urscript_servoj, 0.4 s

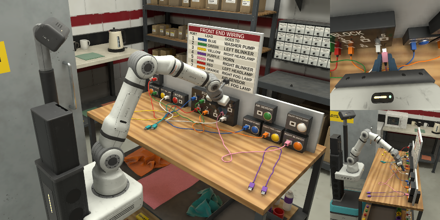R joints 16 20 97 18 32 -29, 686 -136 106, 56 2 -83, 2 -100 -1, 17. Torso joints 362. Base. Camera -522 -926 748, 64 65 -41, 71 -70 0
servoj([0.2715, 0.3503, 1.6888, 0.3187, 0.5543, -0.5085])
rq_move(216)
set_torso([0.362])
set_base([0.000, 0.000, 0.0000])

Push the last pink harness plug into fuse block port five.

servoj([0.2596, 0.4011, 1.6300, 0.3003, 0.5532, -0.4781])
rq_move(255)
set_base([0.000, 0.000, 0.0003])
